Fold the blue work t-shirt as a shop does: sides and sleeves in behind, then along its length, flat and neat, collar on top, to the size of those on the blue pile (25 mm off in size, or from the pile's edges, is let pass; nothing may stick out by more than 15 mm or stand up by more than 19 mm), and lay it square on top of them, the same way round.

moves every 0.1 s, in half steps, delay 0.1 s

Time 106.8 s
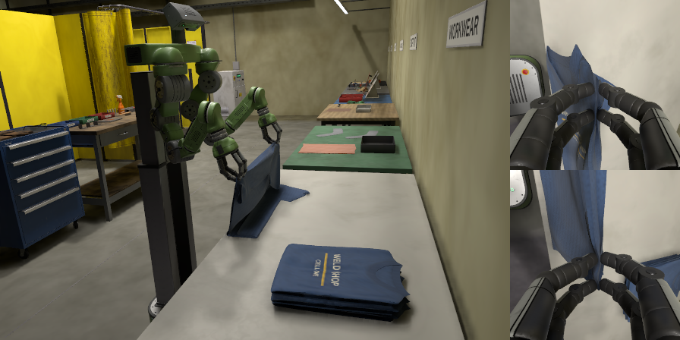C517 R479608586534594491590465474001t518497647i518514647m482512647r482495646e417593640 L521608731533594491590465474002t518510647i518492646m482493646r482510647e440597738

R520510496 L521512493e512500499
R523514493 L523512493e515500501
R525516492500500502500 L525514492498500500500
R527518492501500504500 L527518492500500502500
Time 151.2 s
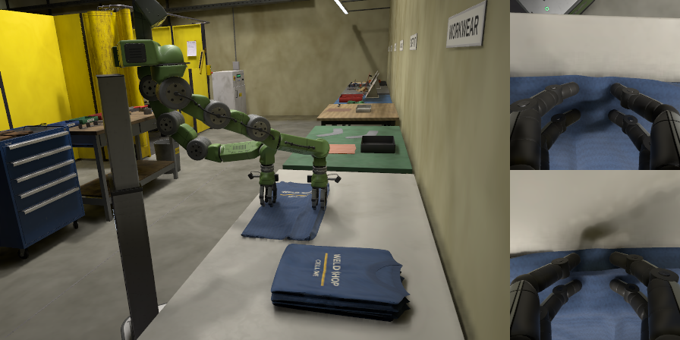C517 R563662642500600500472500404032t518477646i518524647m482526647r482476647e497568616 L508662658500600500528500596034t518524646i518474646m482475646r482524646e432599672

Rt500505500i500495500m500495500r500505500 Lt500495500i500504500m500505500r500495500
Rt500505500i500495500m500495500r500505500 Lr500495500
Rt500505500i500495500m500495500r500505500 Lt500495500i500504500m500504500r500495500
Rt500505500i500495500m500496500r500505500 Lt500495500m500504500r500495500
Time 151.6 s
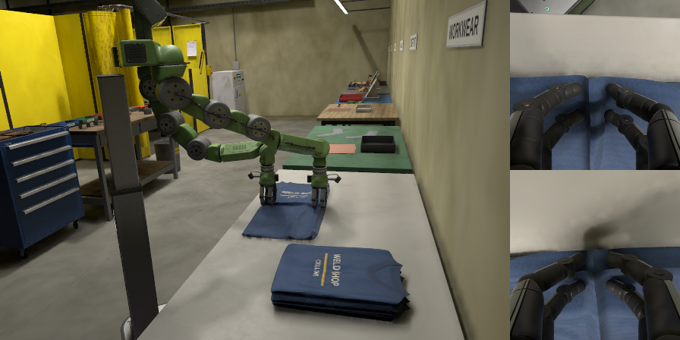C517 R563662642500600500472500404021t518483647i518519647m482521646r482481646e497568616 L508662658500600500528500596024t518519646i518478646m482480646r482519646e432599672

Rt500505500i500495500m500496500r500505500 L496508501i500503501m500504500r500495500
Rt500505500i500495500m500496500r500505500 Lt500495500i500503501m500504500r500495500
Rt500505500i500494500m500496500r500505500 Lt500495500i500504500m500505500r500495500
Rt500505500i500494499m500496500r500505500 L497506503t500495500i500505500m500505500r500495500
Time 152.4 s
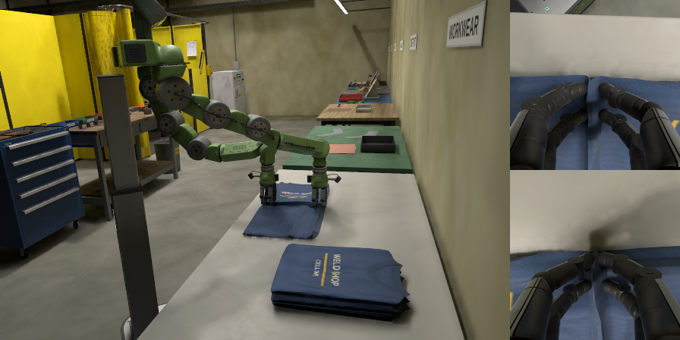C517 R563662642500600501472500404001t518493647i518510647m482516647r482488647e497568616 L508662658500600500528500596011t518510647i518483647m482485648r482512648e432598672

Rt500503498i500496498m500498499r500502499 Lt500498499m500502499r500497499
Rt500513493i500481491m500484493r500516492 Li500508499r500497498
Rt500522488i500469482m500471485r500529484 Lt500491496i500512495m500513495r500486494
Rt500528483i500461475m500464479r500535478 L494508501t500481491i500524488m500526488r500473486
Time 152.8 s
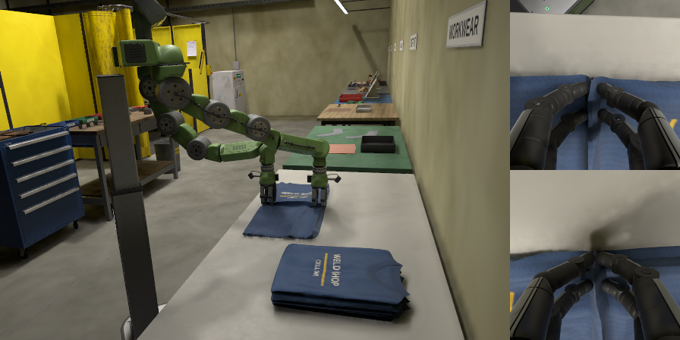C517 R563662642500600501472500404000t518494647i518510648m482514646r482491646e497568616 L508662658500600500528500596007t518509647i518486648m482485648r482511648e432599672

Lt500473485i500534479m500537479r500463477
Rm500466481 Lt500474484i500535478m500536478r500464476
Li500535479m500535479
R493504497 Lt500475485
L496508501
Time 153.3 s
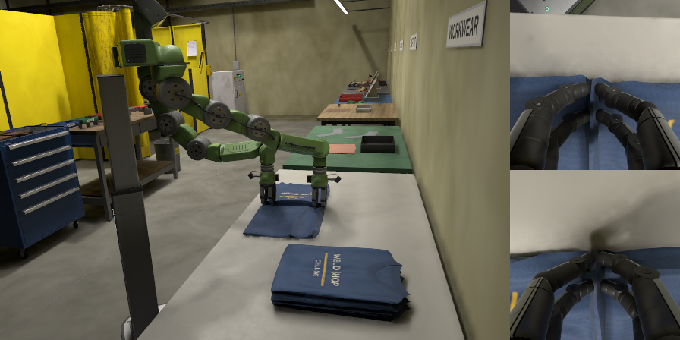C517 R563662642500600500472500404000t518494647i518510648m482512645r482492645e497569616 L508662658500600500528500596003t518506647i518487647m482489646r482507647e432599672

hold
hold
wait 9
R496496499e500490500 L496498501e500492500
R496480499e500474500 L496482501e500476500
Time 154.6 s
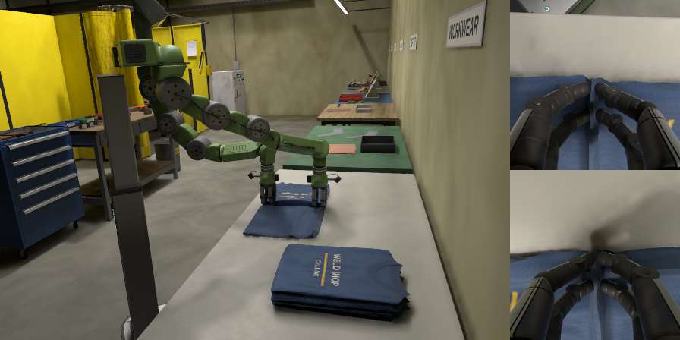C517 R563662642500600500472500404000t518494647i518509648m482512645r482492645e496569616 L508662658500600500528500596003t518506647i518487647m482489646r482507647e432599672

R496460499e496468499 L496464501e500464500
R494444499e491468496 L496448501e500456500
R491442498e493462497 L496446501e502452500
R491446498e500452500 L496450501e502450502
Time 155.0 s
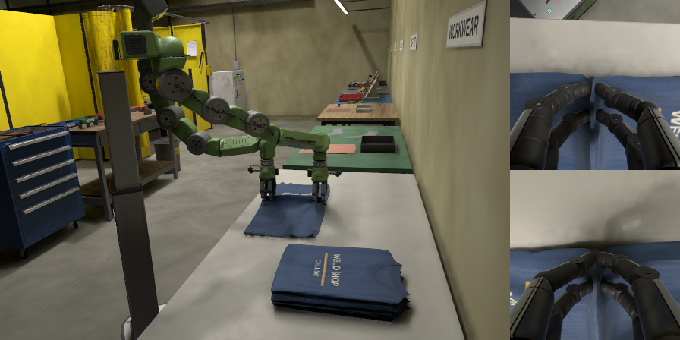C517 R563654642500600500472500404000t518494647i518509648m482512646r482492645e495564616 L508654658500600500528500596002t518506647i518487647m482489646r482507647e431592672

R494450499e504446501 L496452501e504450501
R496454499e505446503 L498456500e502452502
R496464499e511440504 L498466500e504456501
R494480499e511456504 L498482500e502472502
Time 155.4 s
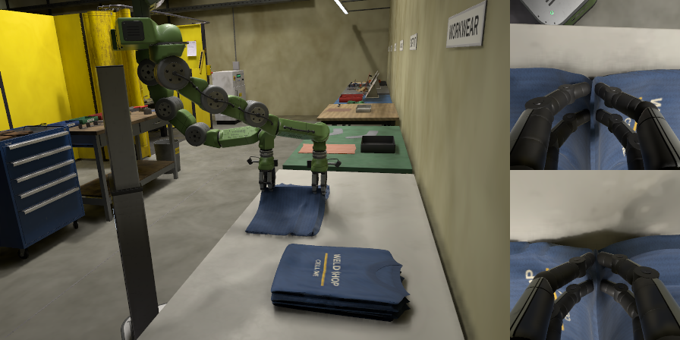C517 R563644641500600500472500404000t518494647i518509648m482512646r482492645e495555616 L508644658500600500528500596002t518506647i518487647m482489646r482507647e431582672

hold
hold
hold
hold
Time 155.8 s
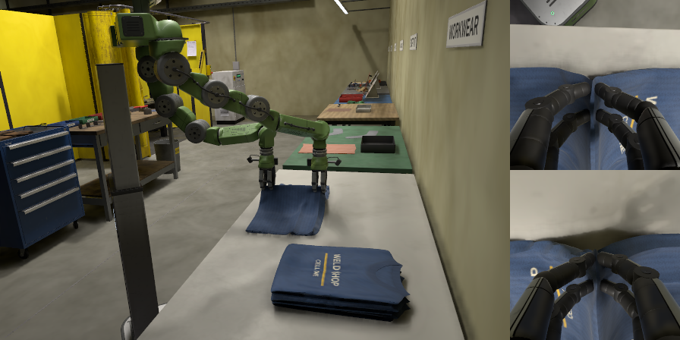C517 R563643642500600500472500404000t518494647i518509648m482512646r482492645e496549616 L508643658500600500528500596002t518506647i518487647m482489646r482507647e431579672

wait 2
R494494499 L498496502
R494490499
R494488499 L497492503
R494486499 L496488501
R493484497 L496486501
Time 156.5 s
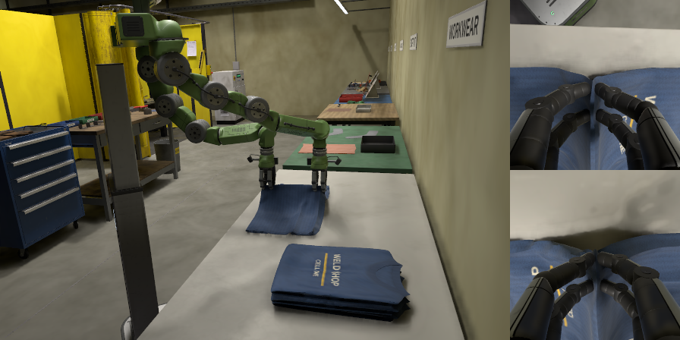C517 R563642642500600500472500404000t518494647i518509648m482512646r482492645e496550616 L508642658500600500528500596002t518506647i518487647m482489646r482507647e431579672

R493480497 L498484500
R494478499 L498480500
R496474501 L498476500
R496472499 L496474501
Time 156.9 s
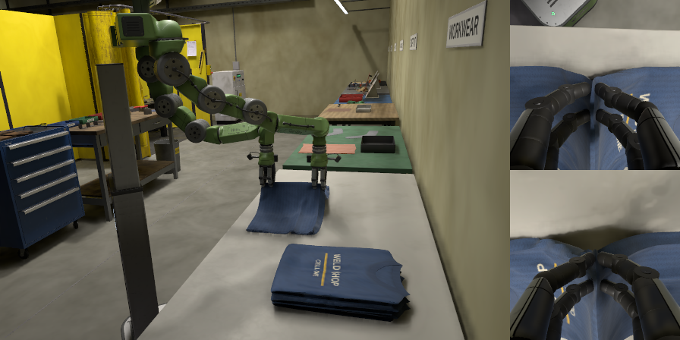C517 R563639641500600500472500404000t518494647i518509648m482512646r482492645e494552615 L508639658500600500528500596002t518506647i518487647m482489646r482507647e431578672

R494470499 L498470500
R494468499 L498470500
R496466501 L496468501
R496464501 L496464501
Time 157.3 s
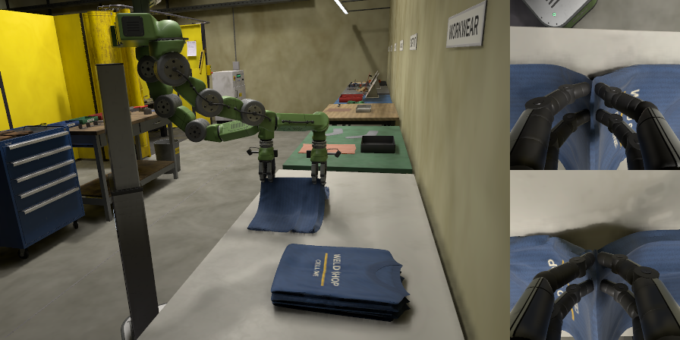C517 R563633641500600500472500404000t518494647i518509648m482512646r482492645e492553615 L508634658500600500528500596002t518506647i518487647m482489646r482507647e432578672

R496462501 L498462500
R494460499 L498462500
R496458499 L498460500
R496458499 L496458501
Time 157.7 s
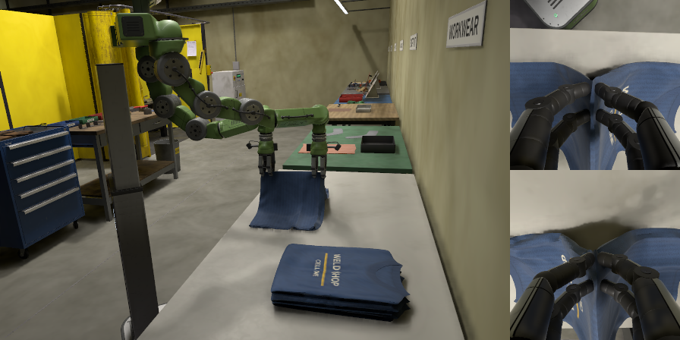C517 R563626641500600500472500404000t518494647i518509648m482512646r482492645e490552614 L508626658500600500528500596002t518506647i518487647m482489646r482507647e432576672

R496456501 L496458501
R496456501 L496456501
R496454501e502490502 L498456500
R496454501 L498454500
